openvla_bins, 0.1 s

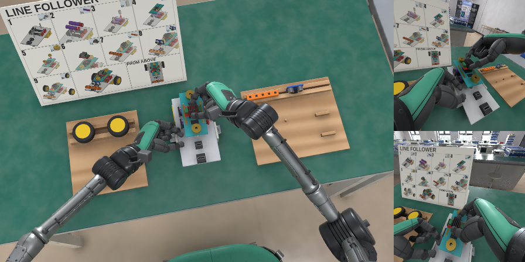R -4 -58 1078, -58 32 75, -13 -95 30, 11, tips 19 28 124, 17 65 125, 7 45 63, -10 43 56, -22 42 51. L -46 22 1105, 75 16 64, 6 95 -30, 2, tips 16 -35 124, 15 -60 125, 6 -44 74, -10 -40 66, -21 -39 59. Base. Camera 1136, 0 -30 -95

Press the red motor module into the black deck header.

128 128 128 128 128 128 0 128 126 129 128 129 129 128 128 128 128 128 128 128 128 128 128 128 128 128 128 128 27 128 128 128 128 128 128 128 128 128 128 128 128 128 128 128 128 128 128
